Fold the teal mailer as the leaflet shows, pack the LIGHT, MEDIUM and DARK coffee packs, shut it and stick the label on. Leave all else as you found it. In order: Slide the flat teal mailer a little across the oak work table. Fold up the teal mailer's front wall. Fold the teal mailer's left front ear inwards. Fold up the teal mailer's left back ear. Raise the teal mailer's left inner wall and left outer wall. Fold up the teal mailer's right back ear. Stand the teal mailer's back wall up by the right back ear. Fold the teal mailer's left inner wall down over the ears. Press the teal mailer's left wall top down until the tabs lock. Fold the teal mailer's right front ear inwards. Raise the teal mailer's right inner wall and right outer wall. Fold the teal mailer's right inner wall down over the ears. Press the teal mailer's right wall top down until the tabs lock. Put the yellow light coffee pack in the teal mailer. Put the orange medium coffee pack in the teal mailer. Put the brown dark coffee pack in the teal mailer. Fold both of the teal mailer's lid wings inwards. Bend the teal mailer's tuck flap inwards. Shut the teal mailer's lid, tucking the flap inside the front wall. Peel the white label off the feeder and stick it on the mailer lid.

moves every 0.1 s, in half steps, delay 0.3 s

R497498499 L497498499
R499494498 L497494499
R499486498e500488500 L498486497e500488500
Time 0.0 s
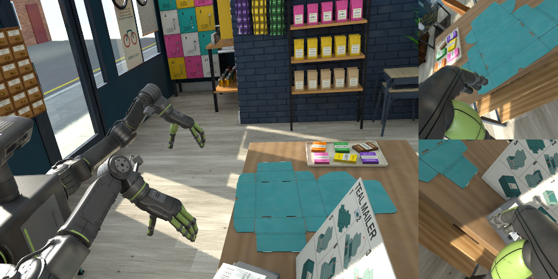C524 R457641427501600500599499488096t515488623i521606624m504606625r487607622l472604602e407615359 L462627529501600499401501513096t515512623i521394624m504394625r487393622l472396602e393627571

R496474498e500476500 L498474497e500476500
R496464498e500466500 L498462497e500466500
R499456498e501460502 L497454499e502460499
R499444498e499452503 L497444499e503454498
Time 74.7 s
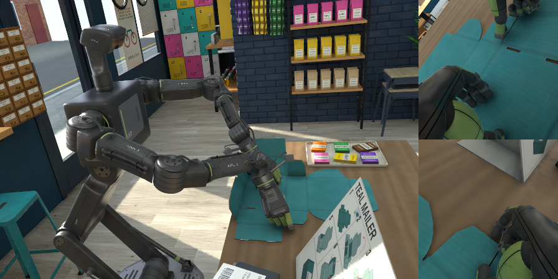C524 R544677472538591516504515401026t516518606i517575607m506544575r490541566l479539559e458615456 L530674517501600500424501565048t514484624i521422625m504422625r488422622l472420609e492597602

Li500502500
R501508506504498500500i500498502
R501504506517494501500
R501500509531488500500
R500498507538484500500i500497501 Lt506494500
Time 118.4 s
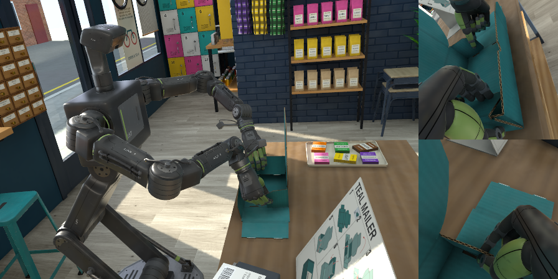C524 R531669490554581522493530405000t516537623i518548621m506545562r489543556l478541551e455617450 L523664546510599493487509599044t516481624i521425625m504418625r488409622l473412609e482597635

L503500501
L503498501501496502500t500495499i500502500m500504499
R496528500 L506494501493486504500t500499500i500501500m500502500l500499500
L507492503485478507500t500501500i500499500m500499500r500499500
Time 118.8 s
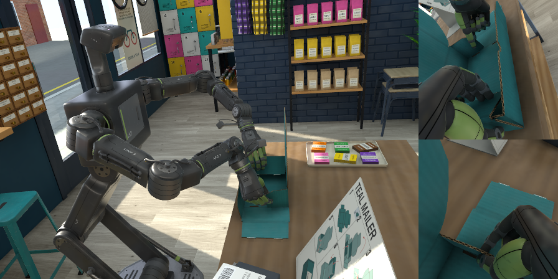C524 R531669490554581522493530405000t516537623i518548621m506545562r489543556l478541551e455617450 L523664546510599494486508599044t515480624i521425625m504418625r488409622l473412609e482597635

L502490503483476506500t501503500i500496500m500496500r500496500l500497499
L490492504486480504500t501505500i500494500m500494500r500494500l500496498
L476496503492488503500t500510500i500492500m499493499r500496500e488488519
L467498504497494502500t500508500m499496500r500501500l499500500
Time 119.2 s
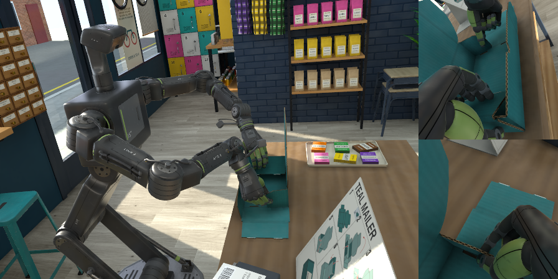C524 R531669490554581522493530405000t516536623i518547621m506545562r489543556l478541551e455617450 L524663547507599487475514596046t515481624i521425625m505418626r488409622l473411609e481597637

L468498499500486500500r500506500l499501500e491490515
L474502493500476500500t500502500i500498500m500503500r500508500l499502500e492512510
L484500486500468500500m500504500r500508500
L495498484499464498500m500505500l499501500
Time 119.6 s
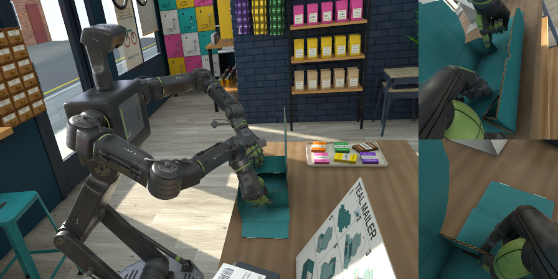C524 R531669490554581521493530405000t516536623i518547621m506545562r489543556l478541551e455617450 L518662548507598482466519592062t515490624i521416625m504411625r487405622l473410609e478595642

L503500482499462498500r500505500l500501500
L508500483499464498500m500501500l499497499
L513500487500476500500r500504500
L516500492500488500500
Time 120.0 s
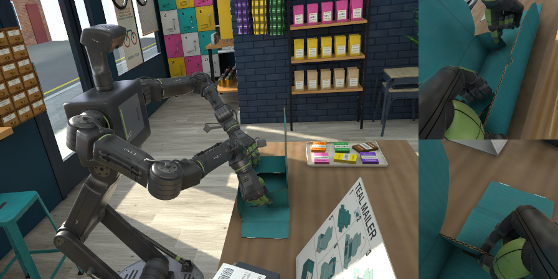C524 R531669490554581521493530405000t516536623i518547621m506545562r489543556l478541551e455617450 L516662544512598485443520580062t515491624i521415625m504415625r488413622l474417611e477602643

L518502496r499502500
L517502497500498500500
L516502495501498502500
L516502495r499500500
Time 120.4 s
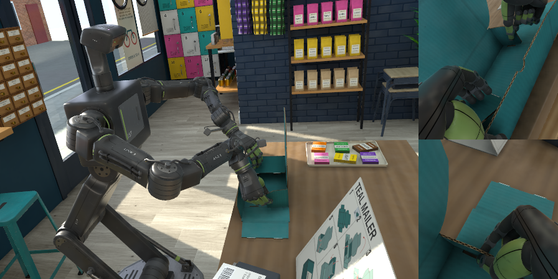C524 R531669490554581522493530405000t516536623i518547621m506545562r489543556l478541551e455617450 L518662543515598486435520573062t515491624i521415625m504415625r488416622l474417611e478605640

L511502498500498500500r499500500
L506502499500498500500t499498500
Lr499500500
Lt499497500
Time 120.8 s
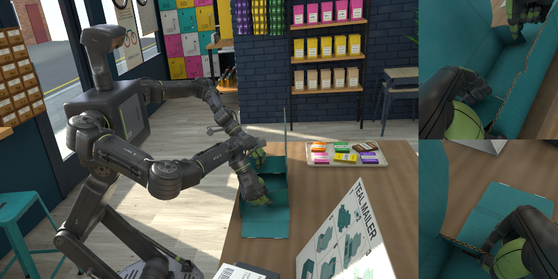C524 R531669490554581521493530405000t516536623i518547621m506545562r489543556l478541551e455617450 L521662542514598486434520572063t516493624i521415625m504415625r488416622l474417611e479605639

Lr499499500
hold
Lt498497500
L504502500505498504500r499500500
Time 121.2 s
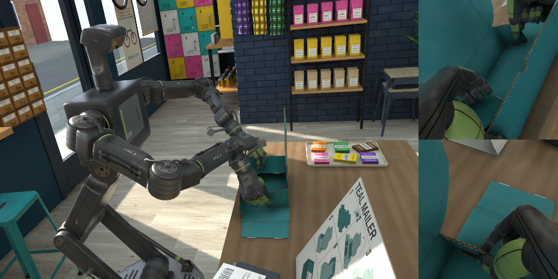C524 R531669490554581521493530405000t516536623i518547621m506545562r489543556l478541551e455617450 L521662542515598486433520572063t516493624i521415625m504415625r488415621l474416611e479605639

L508506497512496511500
L511510495517496515500t499497500e524474466
L511512495519496519500
L508512497519496519500t499497501
